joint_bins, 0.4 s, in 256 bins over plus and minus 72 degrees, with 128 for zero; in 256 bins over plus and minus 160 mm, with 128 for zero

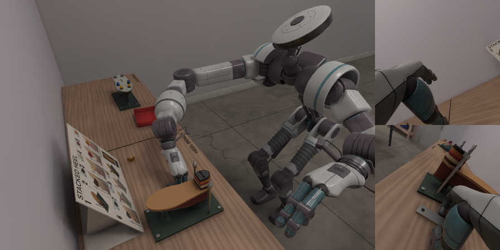R joints 118 23 -88 80 101 -53 -29, 821 104 -2, 0 2 -100, 18 98 2, 18, tips 24 31 132, 26 84 134, 8 54 92. L joints 52 61 18 117 44 -63 24, 743 562 281, 61 10 -78, -78 -11 -62, 119, tips 21 14 152, 30 -130 154, 6 -130 154. Torso joints 288. Base. Camera 1097 731 761, -38 -74 -56, -88 47 -3

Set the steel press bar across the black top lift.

128 128 128 128 128 128 128 0 129 138 126 129 119 126 129 128 126 128 128 128 128 128 128 128 255 128 128 128 128 128 128 128 128 128 128 128 128 128
